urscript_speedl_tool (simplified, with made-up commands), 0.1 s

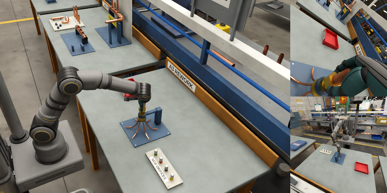R 11 860 977, 0 100 -1, 11 1 99, 27, tips 14 19 104, 20 58 105, 5 59 105. Base. Camera 1024, 2 63 78, 100 -3 0

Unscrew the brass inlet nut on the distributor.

speedl(in_tool([0.005, -0.001, -0.002, 0.01, 0.02, -2.10]), a=5)
rq_move(215)
set_thumb([0.000, 0.000, 0.000])
set_index([0.000, 0.000, 0.000])
set_middle([0.000, 0.000, 0.000])
set_base([0.000, 0.000, 0.00])
